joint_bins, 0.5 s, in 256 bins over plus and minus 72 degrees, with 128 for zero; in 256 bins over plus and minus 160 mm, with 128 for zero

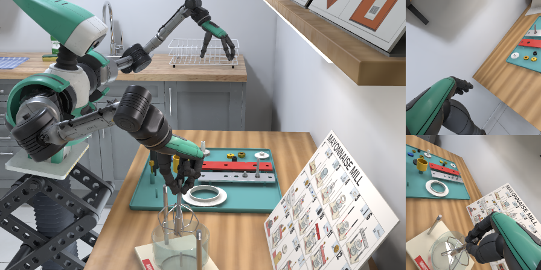R joints 112 73 -70 45 107 -100 -64, 481 -589 211, 1 2 -100, 72 70 2, 0, tips 15 39 124, 24 51 126, 6 53 125, -10 43 57, -22 42 52. L joints 97 66 -42 86 86 -97 -3, 529 395 293, 0 1 -100, -94 34 1, 96, tips 15 12 123, 21 -106 124, 4 -106 125, -13 -107 122, -28 -104 102. Torso joints 198. Base. Camera 575 -1439 640, -5 94 -35, 100 5 0

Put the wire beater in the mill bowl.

118 133 128 133 134 136 125 0 128 128 128 128 128 128 128 128 128 128 128 128 128 128 128 128 128 128 128 128 128 128 255 128 128 128 128 128 128 128 128 128 128 128 128 128 128 128 128 128 128 128
